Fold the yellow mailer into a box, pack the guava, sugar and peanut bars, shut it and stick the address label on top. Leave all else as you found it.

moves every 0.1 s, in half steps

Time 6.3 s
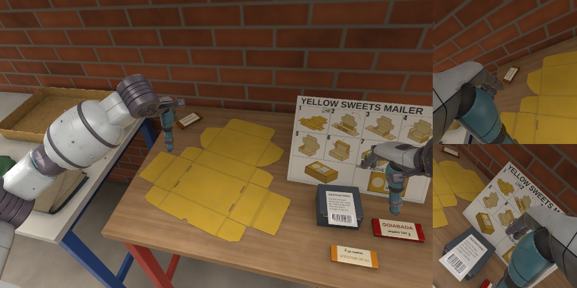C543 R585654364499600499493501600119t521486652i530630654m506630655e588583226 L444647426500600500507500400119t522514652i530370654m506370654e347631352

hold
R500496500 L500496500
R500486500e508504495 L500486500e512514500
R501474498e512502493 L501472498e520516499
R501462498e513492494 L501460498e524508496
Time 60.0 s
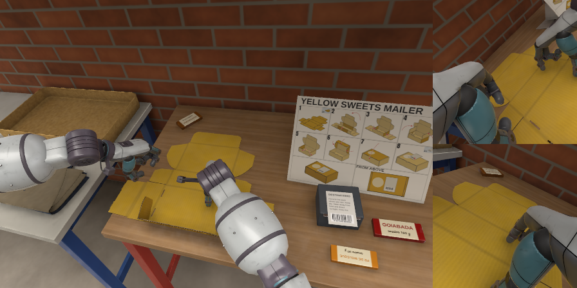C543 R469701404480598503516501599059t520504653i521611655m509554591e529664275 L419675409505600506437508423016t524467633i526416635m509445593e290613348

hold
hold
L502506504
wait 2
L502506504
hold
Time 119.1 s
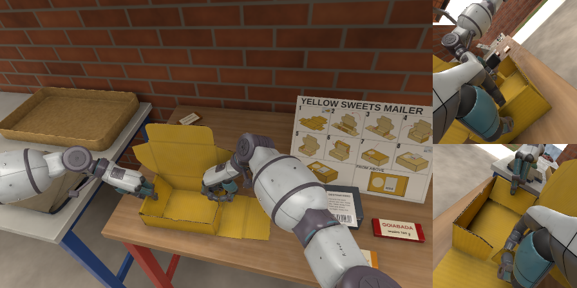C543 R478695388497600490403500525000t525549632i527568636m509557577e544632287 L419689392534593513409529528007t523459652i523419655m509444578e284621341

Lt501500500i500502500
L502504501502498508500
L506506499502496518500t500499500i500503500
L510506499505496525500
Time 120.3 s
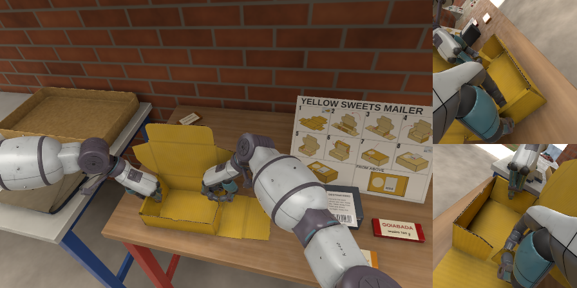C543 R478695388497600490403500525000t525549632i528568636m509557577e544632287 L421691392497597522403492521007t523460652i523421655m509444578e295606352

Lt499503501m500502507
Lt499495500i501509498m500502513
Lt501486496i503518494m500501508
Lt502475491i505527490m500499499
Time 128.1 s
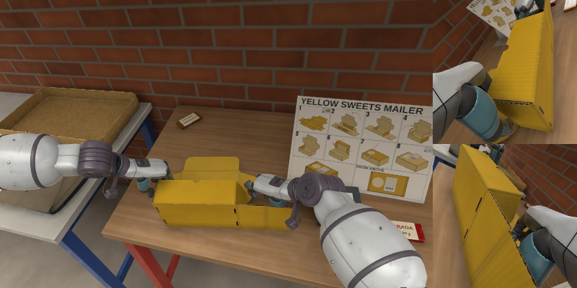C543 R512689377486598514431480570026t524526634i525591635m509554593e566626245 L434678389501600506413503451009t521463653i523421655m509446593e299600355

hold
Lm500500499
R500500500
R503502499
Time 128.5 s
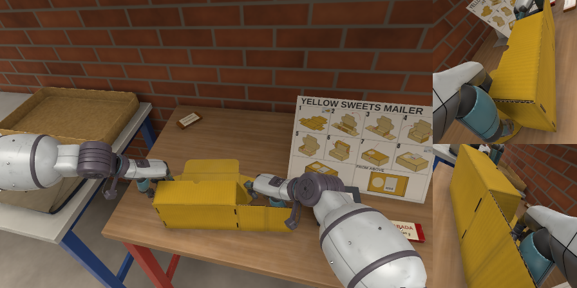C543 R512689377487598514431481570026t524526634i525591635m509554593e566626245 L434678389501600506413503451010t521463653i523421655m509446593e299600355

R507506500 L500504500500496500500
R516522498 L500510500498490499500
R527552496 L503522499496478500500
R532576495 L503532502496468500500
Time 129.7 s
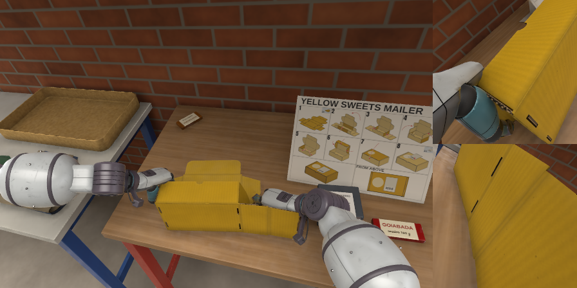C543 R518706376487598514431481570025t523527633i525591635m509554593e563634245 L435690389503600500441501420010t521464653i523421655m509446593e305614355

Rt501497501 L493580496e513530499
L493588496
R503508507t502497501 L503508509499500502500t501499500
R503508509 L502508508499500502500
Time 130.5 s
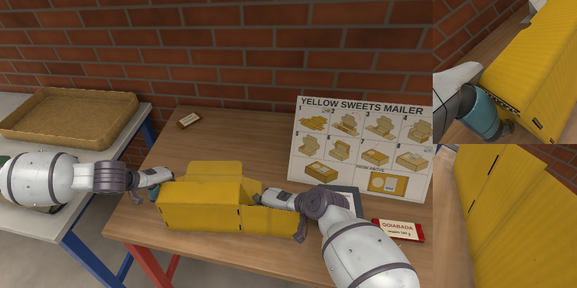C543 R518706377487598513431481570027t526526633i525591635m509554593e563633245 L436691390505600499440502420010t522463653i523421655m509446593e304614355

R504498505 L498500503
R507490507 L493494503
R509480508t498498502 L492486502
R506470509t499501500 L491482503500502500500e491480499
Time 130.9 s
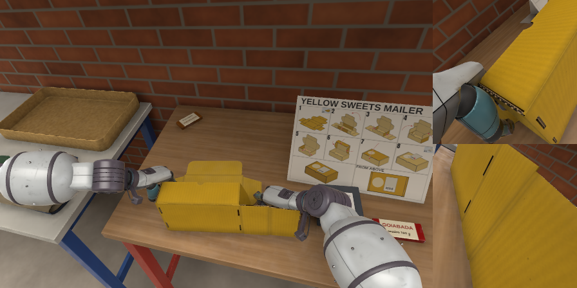C543 R519705378487598514431481570028t524524634i525591635m509554593e563633245 L435690391504600499440502420009t522463653i523421655m509446593e303613355

R505444510t500502499 L489480510491510499500
R502422511500502500500 L487480516482518495500
R500406507500504500500e516458498 L487482516475524494500t499500500
R497406501499506502500e517456492 L490484515474526493500
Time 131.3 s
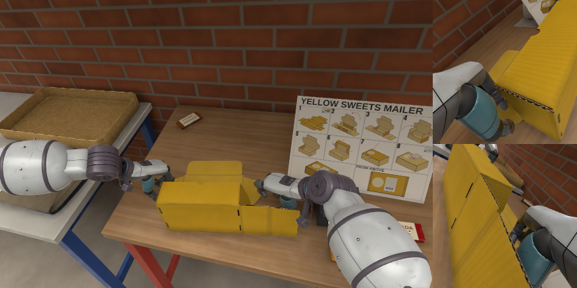C543 R520689380487598514432481571027t524525634i525591635m509554593e565627246 L432685393505599489432495427009t522463653i523421655m509446593e301607355

R495404490e519456486 L492486516472528492500
R491408480499504502500 L492486516472528492500
R489408476500504500500 L493486515472526492500
R489410474500504500500 L495484516474526493500
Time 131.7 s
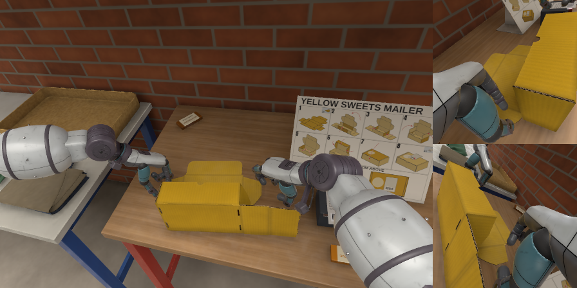C543 R519670377487598515435481573027t524525634i525591635m509554593e569619242 L431682395506595470419487443009t521463653i523421655m509446593e301605355

R489422476499504502500 L497488515474528493500
R493436481 L499486516472528492500
R495464490 L504488517472526492500
L508490517474526493500e557522518
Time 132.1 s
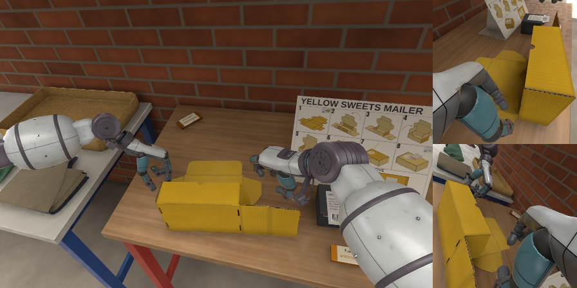C543 R517656373488598515436481575027t524525634i525591635m509554593e571613238 L430679397504588452409483462009t521463653i523421655m509446593e308610358

L514492516473528494500
R502502501 L517492514473528494500
L520498510473528494500
L520500510475526494500
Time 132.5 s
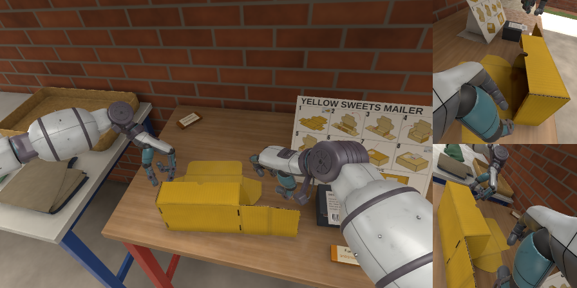C543 R517656373487598514436481574027t524525634i525591635m509554593e571613238 L433677399498578438403483482009t521463653i523421655m509446593e323615361

L521500509475526494500
L522502507474528495500
L523502508473528494500
L526502507474528495500
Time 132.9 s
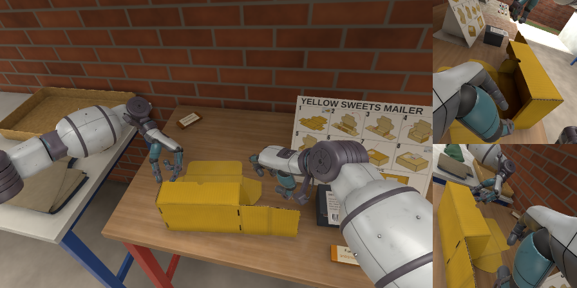C543 R517656373487598515436481574027t524525634i525591635m509554593e571613238 L437676401488565425401488506009t521463653i523421655m509446593e345620364

L531502508479524496500
L536500507485518497500
L526500505491510499500
L510500499496506502500
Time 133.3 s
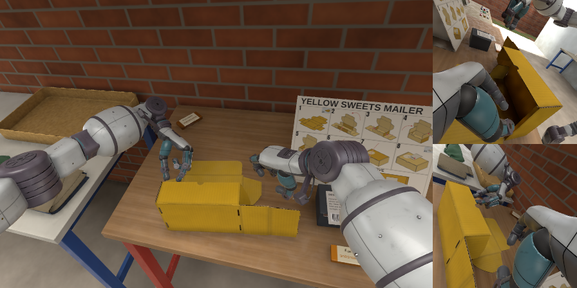C543 R517656373487598514436481574027t524525634i525591635m509554593e571613238 L443676402481556420402493519009t521463653i523421655m509446593e370621362

hold
hold
L499500502502500501500
hold
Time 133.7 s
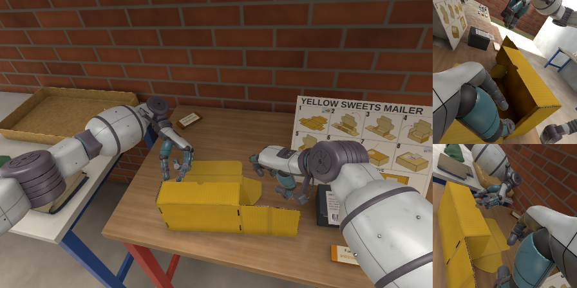C543 R517656373487598515436481574027t524525634i525591635m509554593e571613238 L442676402479556420402492520009t521463653i523421655m509446593e371621362

R501500498
R500498496
hold
hold
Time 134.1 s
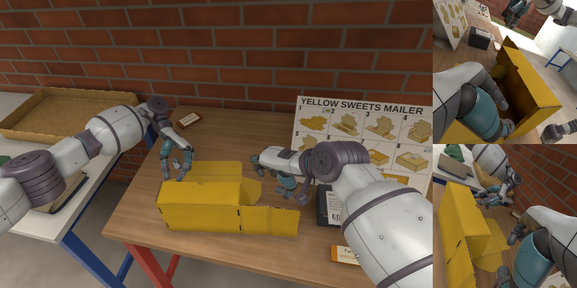C543 R517656372487598515436481574027t524525634i525591635m509554593e571613238 L443676402479556420402492520009t521463653i523421655m509446593e371621362

hold
hold
Lt500501500i500499500
Lt500508502i500490502m500499504
Lt500520503i499473503m499493529
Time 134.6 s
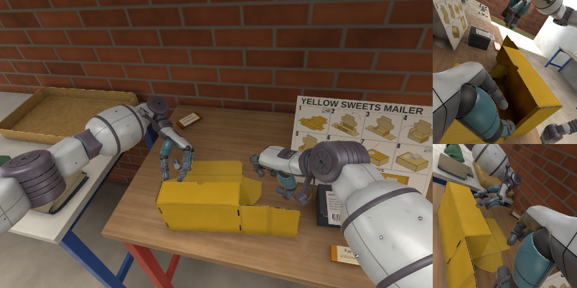C543 R517656372487598515436481574027t524525634i525591635m509554593e571613238 L442676402479556420402492520018t521468654i523414657m509445597e371621362

Lt500536501i502466501m497464554
Lt501538498i505468498m495434552
Li507476496m499436528
Lt500516497m502463506
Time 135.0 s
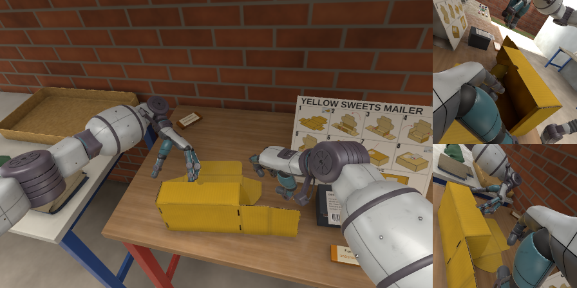C543 R517656372487598515436481574027t524525634i525591635m509554593e571613238 L442676402479556420402492520112t522508653i529374655m505379656e371621362

Lm502485499
hold
L499502497t500496501i500504501m500502499
L496508488t500492502i500507501m500507500
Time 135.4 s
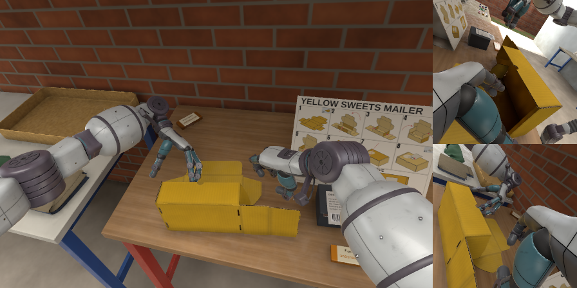C543 R517656372487598515436481574027t524525634i525591635m509554593e571613238 L442676402479556420402492520117t521511653i530374655m506373654e371621362

L492516478t500492501i500508501m500510500
L490518475t500494500m500505500e448510502
L489518474t500497500i500504500m500505500
L491518473t500496500m500505500
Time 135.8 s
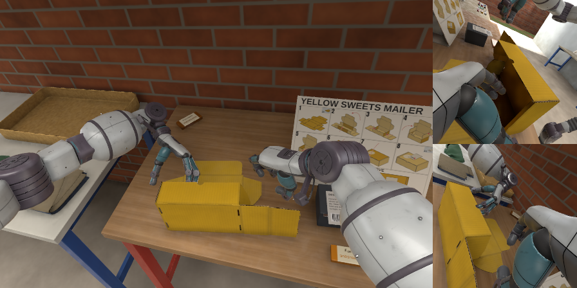C543 R517656372487598515436480574027t524525634i525591635m509554593e571613238 L440679396479556420402492520101t522503653i530382655m506382655e362623363

R500500500 L494518472t500495500i500503500m500505500
L493518474i500503500m500505500
L493518474t500496500i500505500m500505500
L493520474t500496500i500503500m500505500
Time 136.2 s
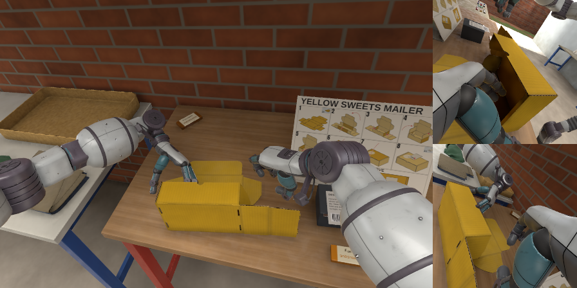C543 R517656372487598515436480574027t524525634i525591635m509554593e571613238 L439683391479556420402492520090t522497653i530387655m506388655e354626362

L496518473t500496500i500504500m500505500
L496518473t500496500m500505500
L496518473t500496500i500505500m500505500e473506497
L497518475t500496500i500503500
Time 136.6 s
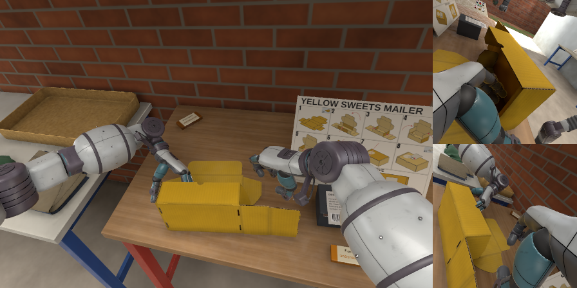C543 R517656372487598515436480574027t524525634i525591635m509554593e571613238 L438686386479556420402492520081t522493653i530390655m506394655e349629361

L497514479t500496500i500503500
L499510487t500496500i500503500
Li500503500
L500500500t500501500i500498500
Lt500495500i500502500m500503500
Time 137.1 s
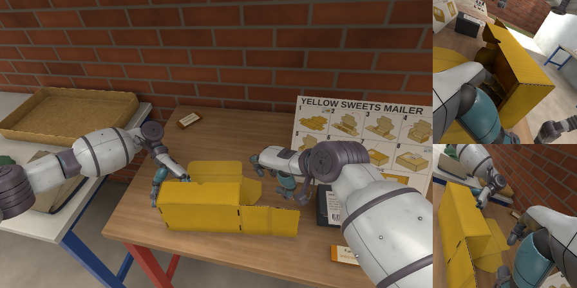C543 R517656372487598515436481574027t524525634i525591635m509554593e571613238 L438688383479556420402492520074t522489653i529394655m506395655e346630361

Lt500499500i500501500m500502500
Lt500497500i500503500m500503500
Li500503500
Li500503500
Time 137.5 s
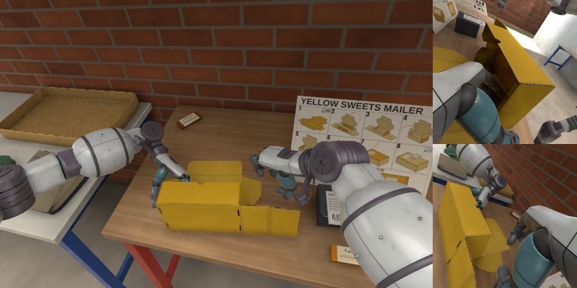C543 R517656372487598515436481574027t524525634i525591635m509554593e571613238 L438688383479556420402492520068t522486653i529397655m506399655e346630361

Lt500494500i500503500m500502500
Lt500501500i501500500m499501500
Lt500499500i500502500m499502500
Lt500497500i500503500
Lt500501500i500500499m500501500
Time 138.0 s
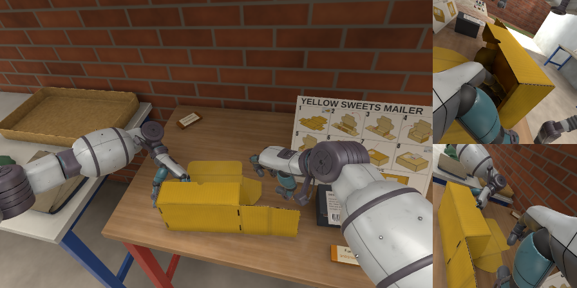C543 R517656372487598515436481574027t524525634i525591635m509554593e571613238 L438688383479556420402492520061t522482654i530400655m505401655e346630361

Lt500498500i500502500m500503500
Li500502500m500501500
Lt500492499i500506500m500502499
Lt500499500i500501500m500501500
Lt500498500i500503500m500503500
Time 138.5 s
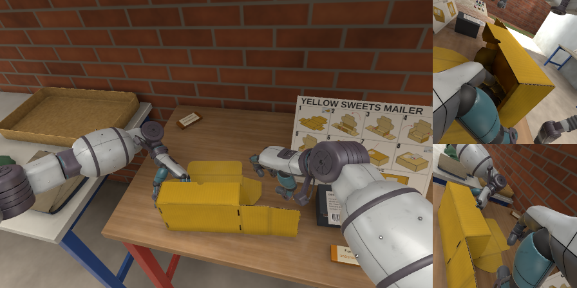C543 R517656372487598515436481574027t524525634i525591635m509554593e571613238 L438688383479556420402492520055t522479653i530404655m505404654e346630361

Lt500497500i500503500m500502500
Lt500501500i500501500m500501500
Lt500499500i500501500m500501500
Lt500494499i500505499m500503499
Lt500498500i500502500m500502500
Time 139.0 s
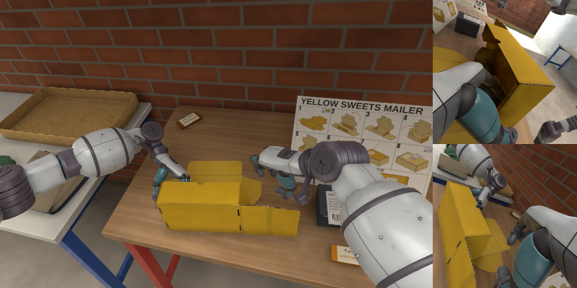C543 R517656372487598515436481574027t524525634i525591635m509554593e571613238 L438688383479556420402492520049t522476653i530407654m506406654e346630361

Lt500498500i500502500
Lt500492499i500505499m500503500
Lt500499500i500502500m500501500
hold
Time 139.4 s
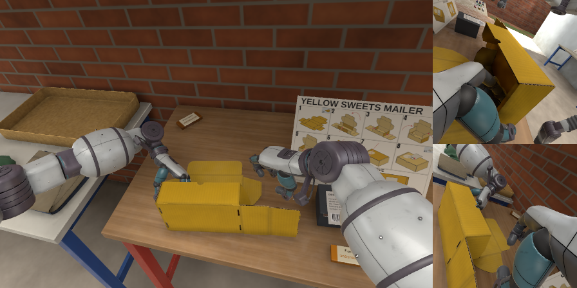C543 R517656372487598515436481574027t524525634i525591635m509554593e571613238 L438688383479556420402492520040t522471652i530412654m506409654e346630361

Lt500496500i500503500m500502500
Lt500500501i500501500m500502500
Lt500499500i500501500m500501500
Lt499503500i500498500m500501500
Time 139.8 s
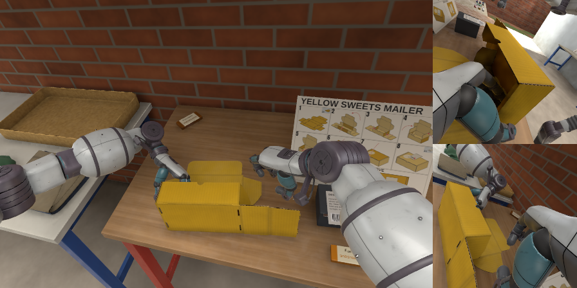C543 R517656372487598515436481574027t524525634i525591635m509554593e571613238 L438688383479556420402492520040t522472653i530412654m506410654e346630361

Lt500499500i500501500m500502500
Lt500499500i501500500m500499500
Lt500493499i500504500m500501500
Lt500499500i500501500
Lt500498500i500501500m500501500
Lt500502500i500499500
Lt500499500i500502500m500503500
Li500501500m500500501
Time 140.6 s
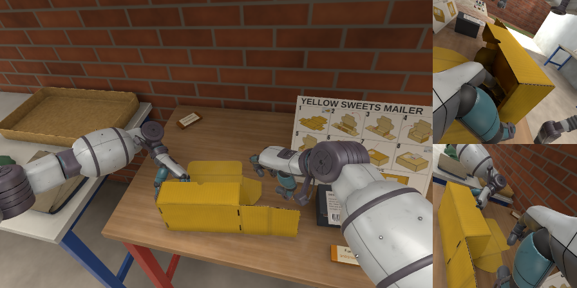C543 R517656372487598515436481574027t524525634i525591635m509554593e571613238 L438688383479556420402492520035t522469653i530414654m506413654e346630361

Lt500493499i500504499m500501500
Lt500500501i500501500m500501500
Lt500499500
Lt501493498i500504499m500504499
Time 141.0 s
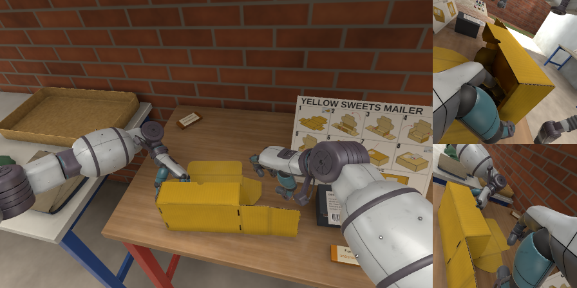C543 R517656372487598515436481574027t524525634i525591635m509554593e571613238 L438688383479556420402492520030t522466653i530416654m506414654e346630361

Lt500501500i500500501m500502500
Lt500501500i500499500m500499500
Lt499506502i500498501m500500501
Lt500503500
Lt500499500i500501500m500502500
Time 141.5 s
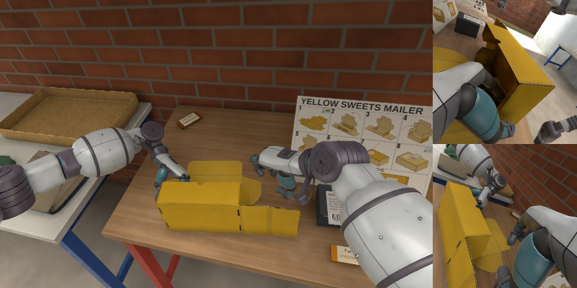C543 R517656372487598515436481574027t524525634i525591635m509554593e571613238 L438688383479556420402492520031t521467653i530416655m506416655e346630361

Lt500495500i500505500m500505500
Lt500496500i500505500m500505500
Lt500496500i500505500m500505500
Lt500499500i500501500m500501500
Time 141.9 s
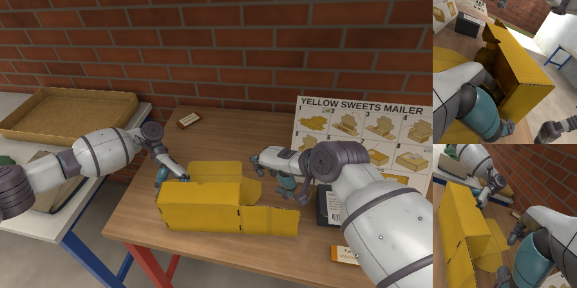C543 R517656372487598515436481574027t524525634i525591635m509554593e571613238 L438688383479556420402492520022t522463653i530421655m506420655e346630361

Lt500492499i500505499m500503499
Lt500499500i500502500m500502500
Lt500499500i500502500m500502500
Lt501493498i500505499m500503499
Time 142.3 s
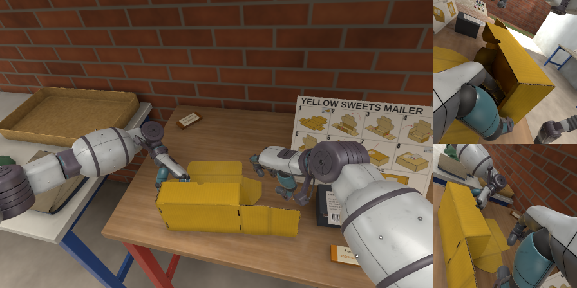C543 R517656372487598515436481574027t524525634i525591635m509554593e571613238 L438688383479556420402492520015t522460653i530425654m506424654e346630361

Lt501485496i500510497m500506498
Lt501483495i500511496m500506498
Lt501491497i500507497m500503499
Lt501486495i499511496m501505498
Lt502481493i499514495m501507498
Lt502479492i499515494m500507497
Li500516494m500507497
Lt503478491m500507497
hold
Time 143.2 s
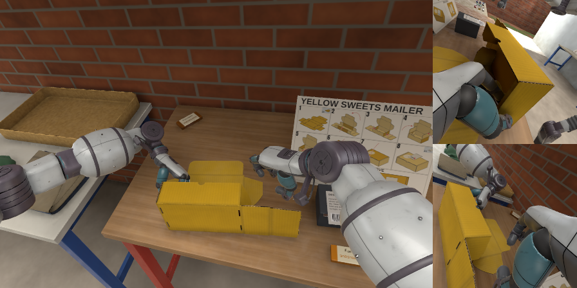C543 R517656372487598515436481574027t524525634i525591635m509554593e571613238 L438688383479556420402492520004t522453652i530429654m506428653e346630361

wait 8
L498498499
L499498497
hold
hold
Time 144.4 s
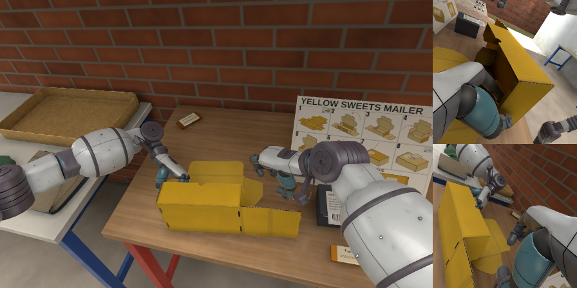C543 R517656372487598515436481574027t524525634i525591635m509554593e571613238 L438688383479556420402492520004t522453651i530429654m506428653e345630361

hold
L498494503506500499500
L497488505510502499500
L496482507516502498500
L498484503517502499500
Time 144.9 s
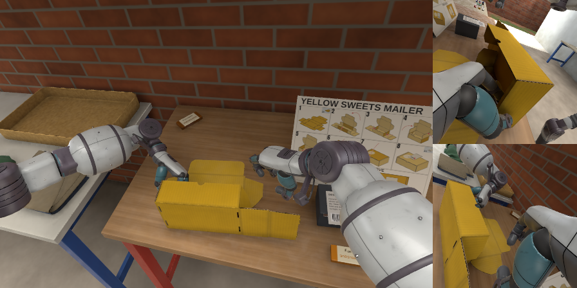C543 R517656372487598515436480574027t524525634i525591635m509554593e571613238 L437687384479561424402491520004t522453651i530429654m506428654e343628361

L495484504520502499500
L494486506521502497500
L493488507523504498500t503479492m501509496
L493488507523504498500e471472505
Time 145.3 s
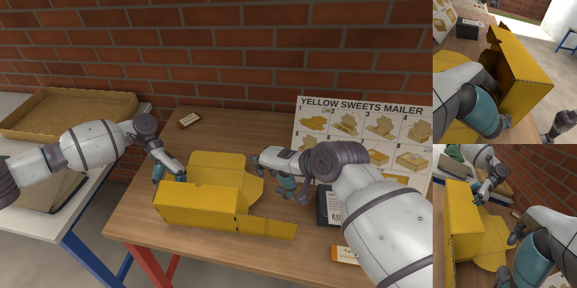C543 R517656372487598515436480574027t524525634i525591635m509554593e571613238 L436684385479572434403490520004t522453651i530429654m506427654e337624362

L494488506524502496500e467470503
L493490507527502496500
L491490506527504496500
L492492505527504496500
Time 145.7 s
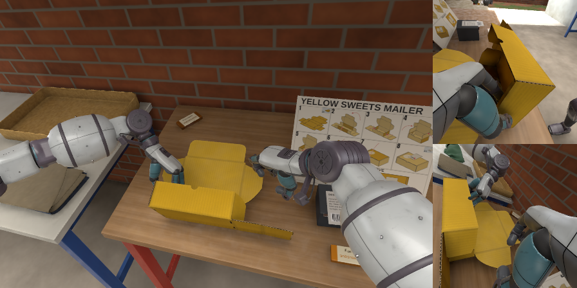C543 R517656372487598515436480574027t524525634i525591635m509554593e571613238 L435683387479583448403488521004t522453651i530430653m506427654e330618362

L491490506528502497500
L491490506529502495500
L488494504529504495500
L488496504529504495500e460478496
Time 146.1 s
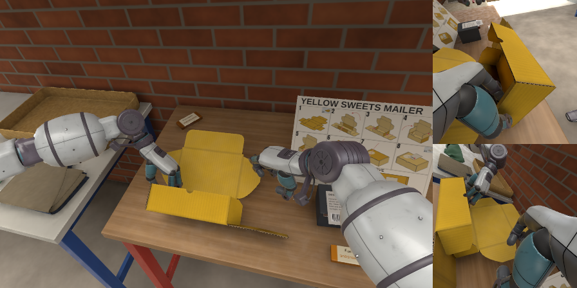C543 R517656372487598515436480574027t524525634i525591635m509554593e571613238 L433682389481592466403487521004t522453652i530430653m506427654e322615361

L488496504529504495500
L487498506529504495500
L488502504530504493500
L487502506530504493500
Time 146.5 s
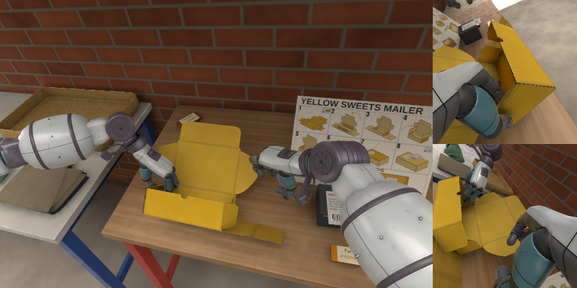C543 R517656372487598515436480574027t524525634i525591635m509554593e571613238 L431682391484598487403487521005t522454652i530430653m506427654e314611360

L488502504529504495500
L487504506529502495500e463486488
L487506506529502495500
L487508506530504493500
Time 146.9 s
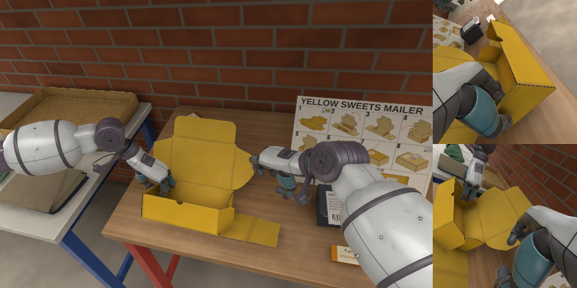C543 R517656372487598515436480574027t524525634i525591635m509554593e571613238 L428683393488599508403486520005t522454652i530430653m506427654e307609357

L487508506528504494500
L487508506528504494500
L487508509528504494500
L488512507526504493500
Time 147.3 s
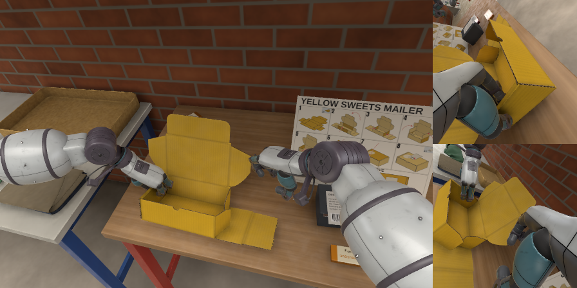C543 R517656372487598515436480574027t524525634i525591635m509554593e571613238 L426684395493596528403487520005t522454652i530430653m506428654e300610354

L488512507523502494500
L488512507522502495500t504478492e475504486
L490512508522502495500e478504486
L491514506522502495500e478508486
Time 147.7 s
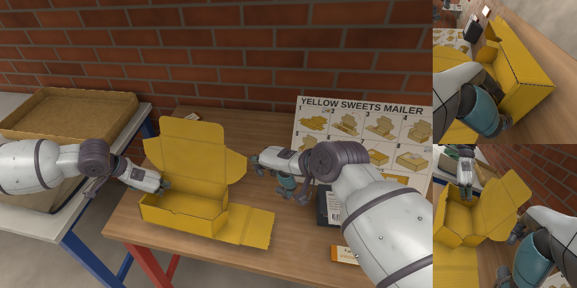C543 R517656372487598515436481574027t524525634i525591635m509554593e571613238 L424687398497590543403488520005t522454652i530430653m506428654e295611351

L493508503514502497500
L497506501
hold
hold
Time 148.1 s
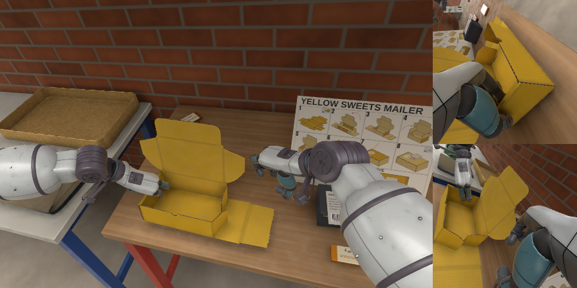C543 R517656372487598515436480574027t524525634i525591635m509554593e571613238 L423687399499588548403488520004t522454652i530430654m506428653e293612350

hold
hold
L497504501506500499500
L493510503508500498500
